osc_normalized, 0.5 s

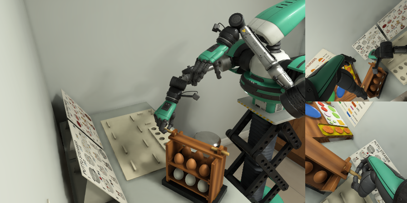R 591 45 253, 3 -4 -100, 85 53 0, 1, tips 18 34 106, 19 56 108, 6 45 64, -10 42 57, -22 41 52. L 457 125 512, 0 0 -100, -100 0 0, 96, tips 15 12 123, 21 -106 124, 4 -106 125, -13 -107 122, -28 -104 102. Base. Camera 911 834 829, -28 -85 -44, -94 34 -4

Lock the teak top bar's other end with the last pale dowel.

[-0.037, 0.062, -0.016, 0.071, 0.042, -0.004, 0.99, -0.001, -0.021, 0.008, -0.007, 0.025, 0.012, 0.000, 0.000, 0.000, 0.000, 0.000, 0.000, 0.000, 0.000, 0.000, 0.000, 0.000, 0.000, 0.000, 0.000, 0.000, -1.00, 0.000, 0.000, 0.000, 0.000, 0.000, 0.000, 0.000, 0.000, 0.000, 0.000, 0.000, 0.000, 0.000, 0.000, 0.000, 0.000, 0.000, 0.000]
